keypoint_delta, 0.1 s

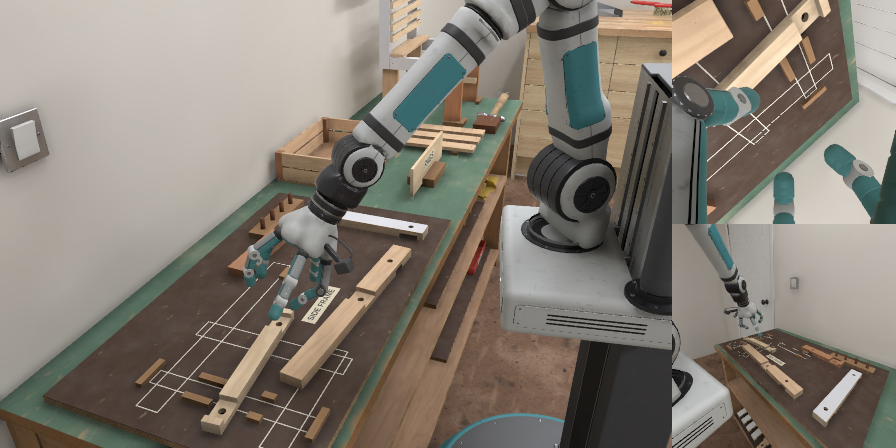R -121 559 825, -57 81 -16, -80 -49 35, 68, tips 0 -42 147, 113 -36 129, 25 34 147, -25 34 147, -113 -36 129. Base. Camera 743, -2 47 88, 100 3 0

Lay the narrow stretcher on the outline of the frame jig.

R500518501505502498497498501t500501499i500500500m500500500r500500500l500500500 B500500500
